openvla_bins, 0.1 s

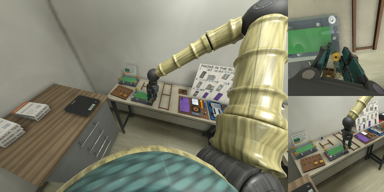R 65 22 804, 1 70 72, 76 46 -46, 32. Base. Head -19 46. Camera 664, 0 -69 -72

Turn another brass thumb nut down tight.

127 132 124 128 128 128 72 128 128 128 128 128
